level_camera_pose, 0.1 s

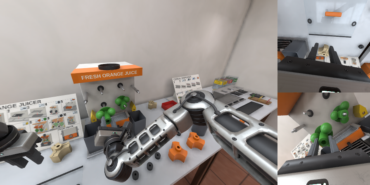R -146 301 338, -43 -1 90, 79 49 38, 33. L -368 348 187, -2 99 15, -97 2 -24, 36. Base. Camera 542, 0 42 91, 100 0 0
R464575335457499590579549538033 L408587297498599515403502476036 B500500500

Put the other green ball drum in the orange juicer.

R463575336458499591578550537023
